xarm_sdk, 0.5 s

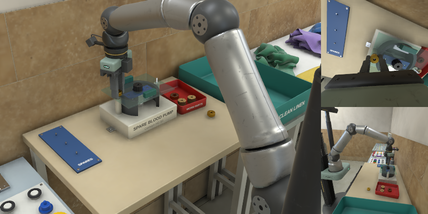R 634 -25 127, 0 0 -100, 42 -91 0, 24. Camera -239 576 710, 64 -57 -52, -66 -75 1
arm.set_servo_cartesian([634.2, -25.4, 126.9, -179.9, -0.1, 25.0])
arm.set_gripper_position(186)

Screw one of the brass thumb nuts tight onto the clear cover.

arm.set_servo_cartesian([634.9, -25.4, 126.8, -179.8, -0.1, -38.2])
arm.set_gripper_position(0)
